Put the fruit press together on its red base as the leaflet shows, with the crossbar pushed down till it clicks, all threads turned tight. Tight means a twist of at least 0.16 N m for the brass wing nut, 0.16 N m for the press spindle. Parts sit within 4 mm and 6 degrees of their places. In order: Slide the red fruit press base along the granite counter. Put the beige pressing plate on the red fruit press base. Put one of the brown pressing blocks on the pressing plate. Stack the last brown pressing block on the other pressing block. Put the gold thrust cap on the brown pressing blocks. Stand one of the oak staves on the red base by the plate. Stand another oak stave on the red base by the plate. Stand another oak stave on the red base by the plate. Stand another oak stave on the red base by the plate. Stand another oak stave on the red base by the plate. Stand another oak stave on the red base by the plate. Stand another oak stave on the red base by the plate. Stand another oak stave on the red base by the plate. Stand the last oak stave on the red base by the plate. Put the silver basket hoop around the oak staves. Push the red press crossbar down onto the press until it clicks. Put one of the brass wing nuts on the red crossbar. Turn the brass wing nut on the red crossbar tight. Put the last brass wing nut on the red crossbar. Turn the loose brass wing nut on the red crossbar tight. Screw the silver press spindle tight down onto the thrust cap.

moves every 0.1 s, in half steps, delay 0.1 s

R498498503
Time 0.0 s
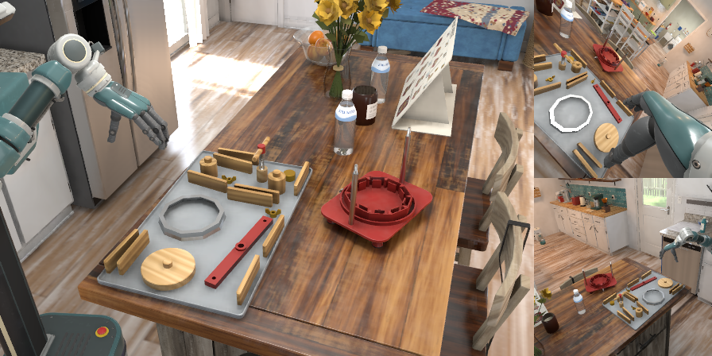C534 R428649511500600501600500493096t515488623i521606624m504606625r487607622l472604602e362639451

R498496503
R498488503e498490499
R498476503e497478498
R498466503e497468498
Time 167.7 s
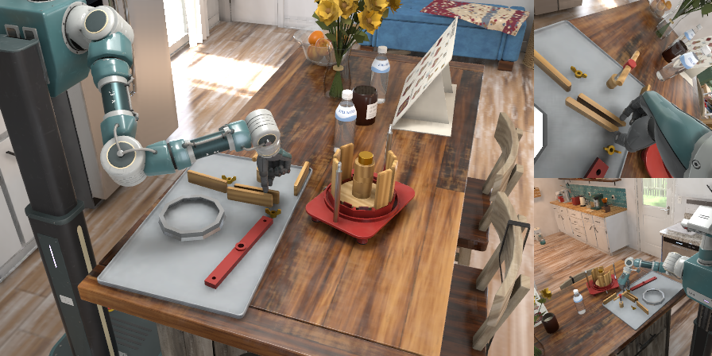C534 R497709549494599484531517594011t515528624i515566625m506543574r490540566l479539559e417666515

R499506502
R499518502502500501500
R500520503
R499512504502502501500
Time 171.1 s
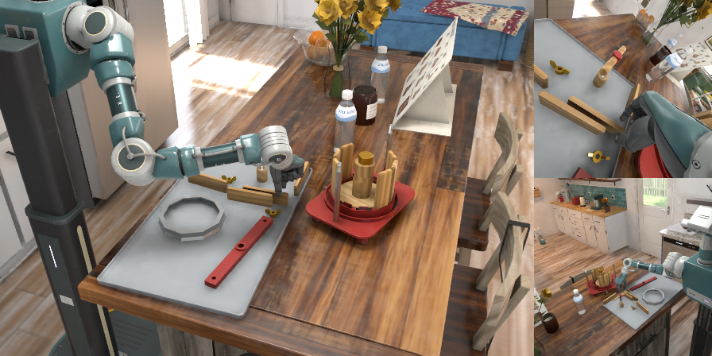C534 R506713550498600499532502595011t515528624i515565625m506543574r490540566l479539559e421669519

R499510502
R499522502502500501500
R498528503
R498526503
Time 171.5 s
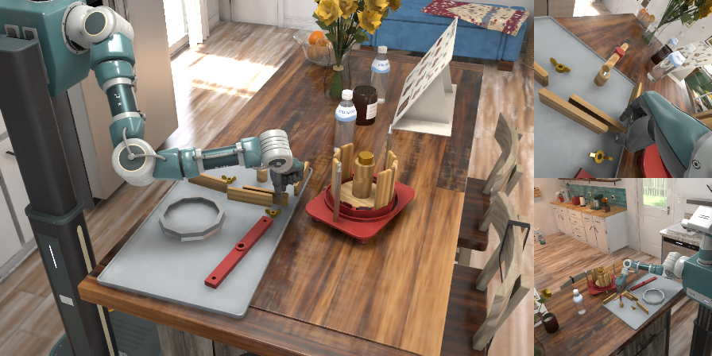C534 R505717550498600500532501595011t515528624i515565625m506543574r490540566l479539559e421670520

R499520502
R500512503
R500506503
hold
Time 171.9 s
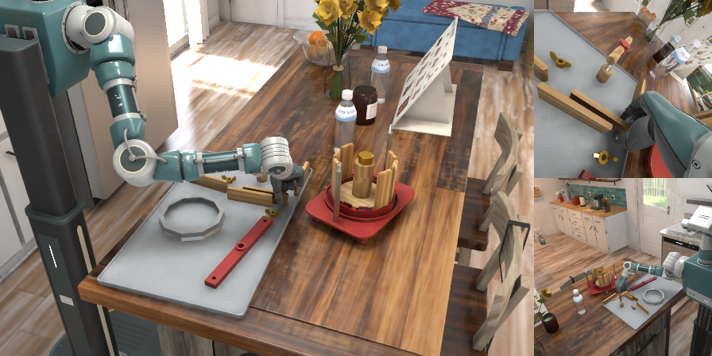C534 R506720550498600500532501595011t515528624i515565625m506543574r490540566l479539559e421671521

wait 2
Rt500505500i500496500
hold
Rt500505500
Rt500505500i501496500
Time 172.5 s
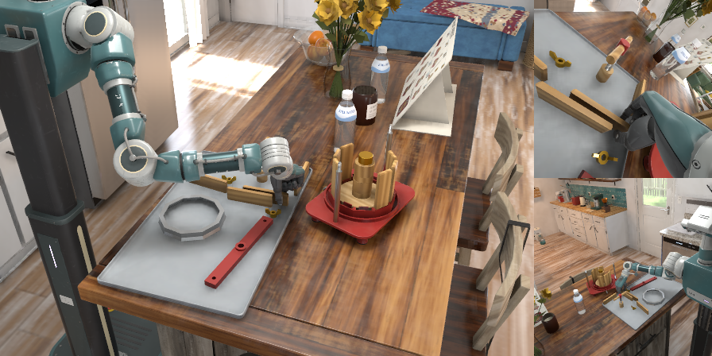C534 R506720550498600500532501595005t515532625i515562625m506543574r490540566l479539559e421671521

Rt500505500i501496500
Rt500505500
Rt500505500i500496500
Rt500502499i500498499
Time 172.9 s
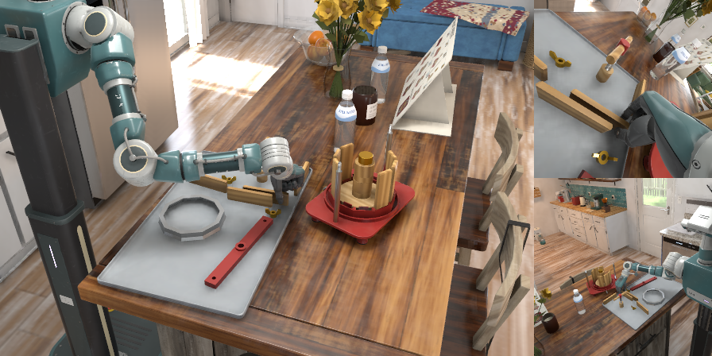C534 R506720550498600500532501595000t515536625i516559625m506543574r490540566l479539559e421671521

R498492503t500502499m500500498r500500499l500500499
R498476503i500498499r500500498l500501498
R498456503496500495500m500500497r500500497
R495440504495500486500
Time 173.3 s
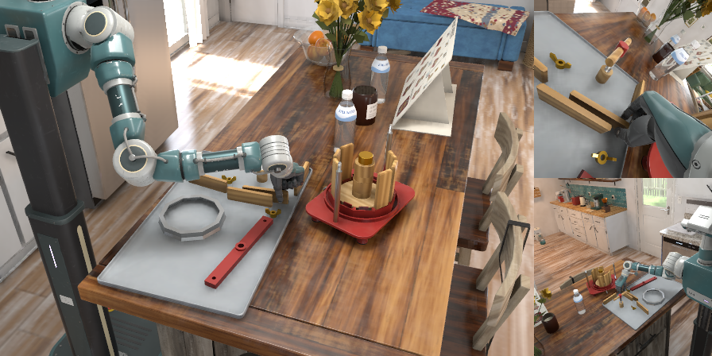C534 R506716550498600499532501595000t515537625i516559625m506543573r490540564l478539558e421670520

R492430504493500477500
R490426503490500470500
R490426503489500469500
R492430504490500470500
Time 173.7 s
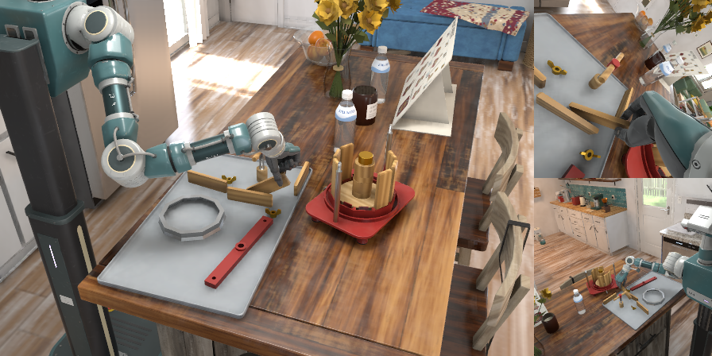C534 R505701550517598493532501595000t515537625i516559625m506543571r490540563l478540557e413668516

R494440505491500473500
R495450506493500477500
R496462505493500482500
R498472503494500488500
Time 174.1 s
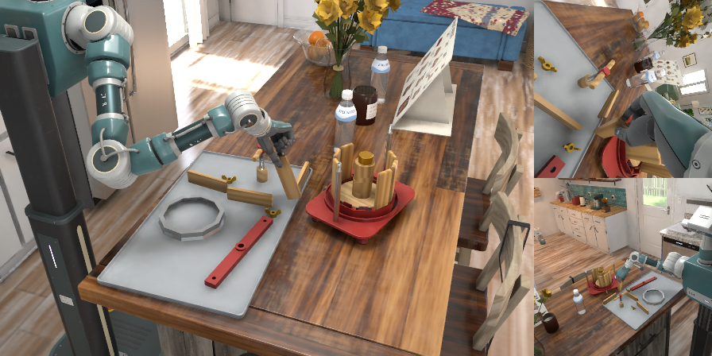C534 R505689550535593487532501595000t515537625i516559625m506543571r490540563l478540557e408668515

R498482503498500493500
R498492503
hold
hold
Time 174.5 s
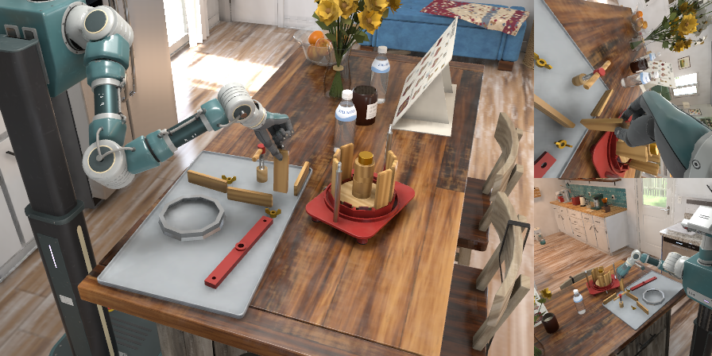C534 R505686550539591485532502595000t515537625i516559625m506543571r490540563l478540557e407668515

hold
R498498503t500505499i501496499m500500499l501500499
R498496503t500509497i501492497m500500498r500501498l500500498
Rt501512496i502489496m500500497r500500497
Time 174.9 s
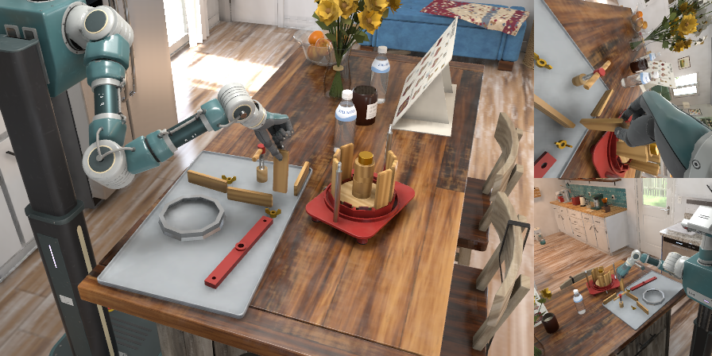C534 R505686550539591485532502595000t515537625i516559625m506543571r490540563l479540557e407668515

Rm500500497l500500498
R499498502m500500497r500501497l501501498
Rm500500497r500501497l501501498
R499496502m500500497l501501498
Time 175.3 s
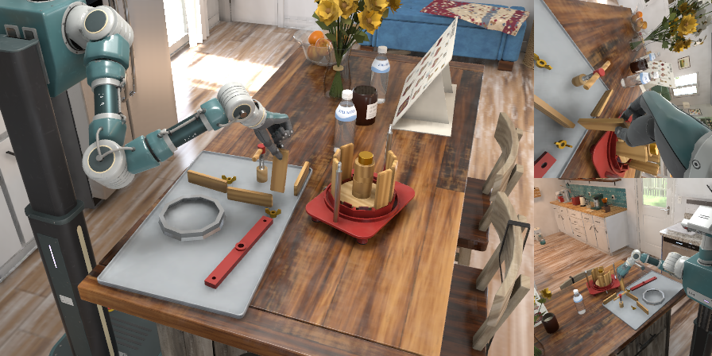C534 R505685550539591485532502595000t515538624i516558625m506544567r490541559l479540554e407668515

R500478503
R504456501m500501497r500501498l500501498
R516430495498498499500
R531412486500496497500e560466488
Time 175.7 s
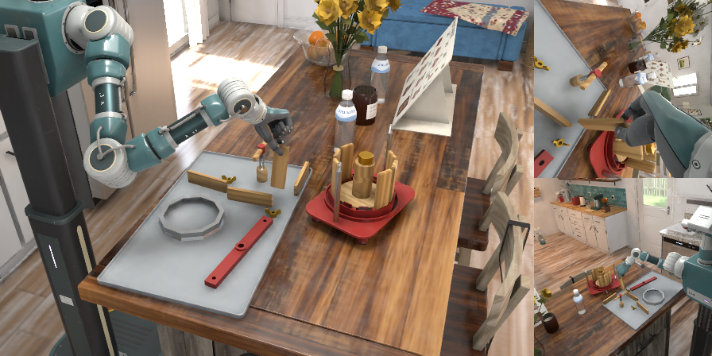C534 R506679550539591485532502595000t515538624i516558625m506544564r490542557l479542552e412664512

R549406475500494497500e582476505
R565410467500492497500e592468507
R577418461501492496500e592452502
R585430454501490496500e596458515
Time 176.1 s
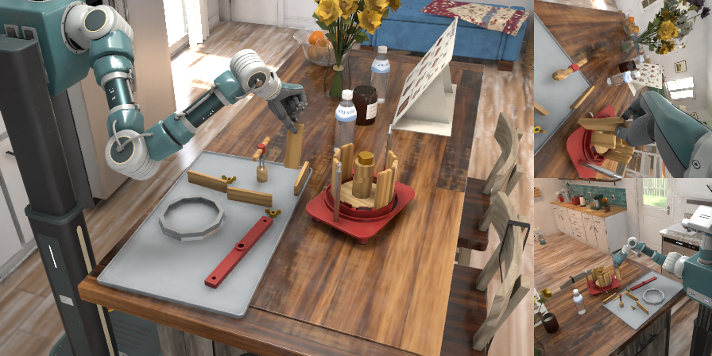C534 R518659543542590488527500596000t515538624i516558625m506545563r490542556l478542551e430656512

R592448449499490494500e596458525
R597466448499490494500
R600496448499490494500
R594528449499490494500
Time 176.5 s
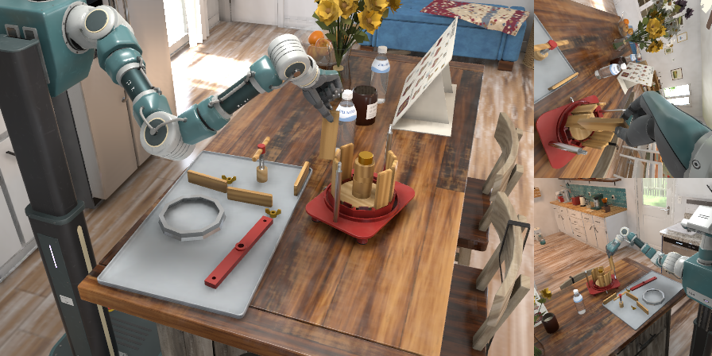C534 R539650532546589493519498598000t515538624i516558625m506545563r490542556l478542551e449645518

R577564458499492494500
R556592470499494494500
R531602483
R512596494497500498500
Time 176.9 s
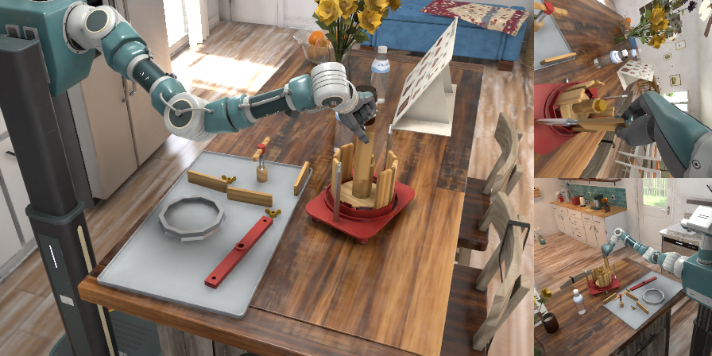C534 R555665524548587497512496599000t515538624i516558625m506545563r490542556l478542551e457643523

R501574498497500498500
R497548500
R496522502
hold
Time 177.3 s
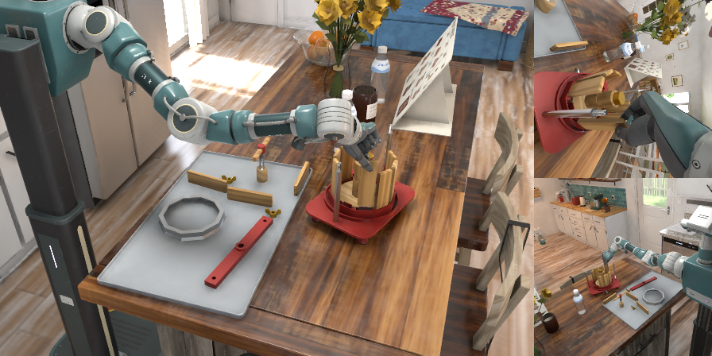C534 R556679523549587497512497599000t515538624i516558625m506545563r490542556l478542551e456647525

hold
hold
hold
R495500504
hold
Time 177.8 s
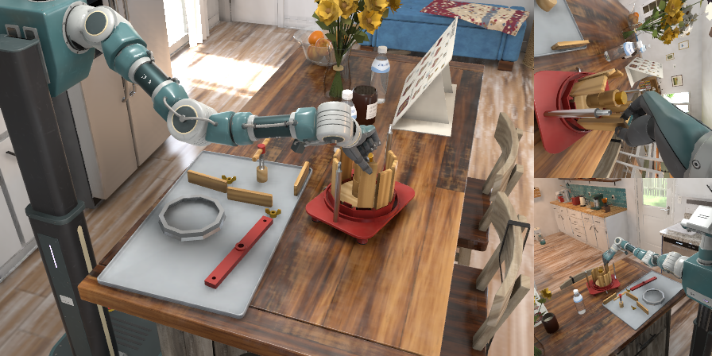C534 R556679523549587496512497599000t515538624i516558625m506545563r490542556l478542551e456647525

R495498504
hold
hold
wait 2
R498500506501500498500
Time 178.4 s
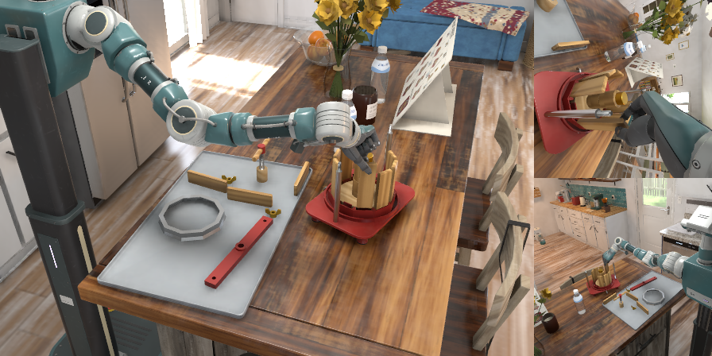C534 R556679523549587496512497599000t515538624i516558625m506545563r490542556l478542551e455647525

R497502508503500500500
R496502509503500500500
R497504508
R496506505t502511497r500501499
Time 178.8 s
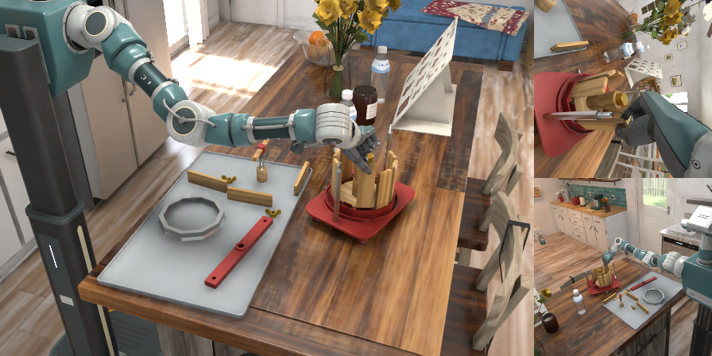C534 R556680524550587498512495599000t515538624i516558625m506545563r490542556l478542551e455648525

R498508503
R498508503
R498508503
R498510503
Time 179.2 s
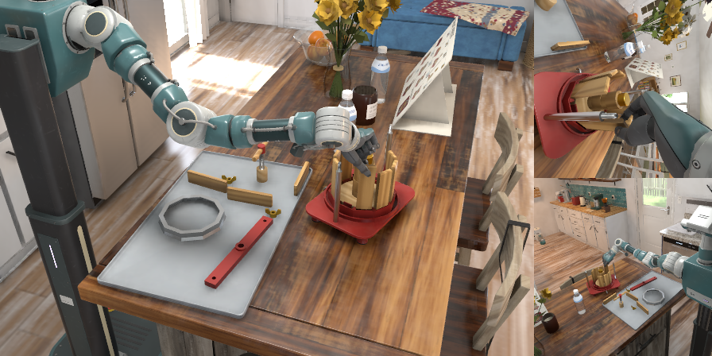C534 R556682524550587498512495599000t515538625i516558625m506545563r490543556l478542551e455649525

R498510503
R498508503
R496508502
R496510502
